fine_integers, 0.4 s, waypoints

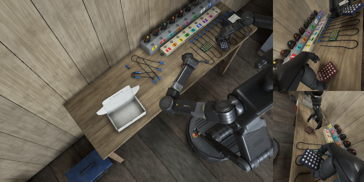R 452 -222 123, 0 0 -100, 47 89 0, 50, tips 15 12 125, 23 77 125, 6 77 125, -10 43 56, -22 41 51. L 466 62 69, 0 0 -100, -83 55 0, 77, tips 15 -1 125, 24 -92 126, 6 -93 126, -10 -40 66, -21 -39 60. Base. Camera -64 706 1484, 37 -14 -92, -54 -84 -9
45220,-22241,12344,-7526,-30472,68,4999,1458,1222,12451,2341,7713,12528,626,7728,12503,-993,4268,5618,-2187,4127,5101,46591,6192,6948,14846,-27651,-9,7665,1515,-85,12463,2417,-9241,12586,629,-9260,12573,-991,-4017,6583,-2131,-3856,5953,0,0,0

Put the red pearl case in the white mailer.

45220,-22265,12353,-7527,-30472,66,3493,1532,3037,12250,2272,6830,12413,602,6826,12296,-1015,4206,5605,-2150,4130,5090,46914,5766,6036,15917,-27041,-29,7671,1527,-56,12458,2412,-9246,12587,625,-9281,12574,-997,-4015,6594,-2105,-3860,5961,4,8,0
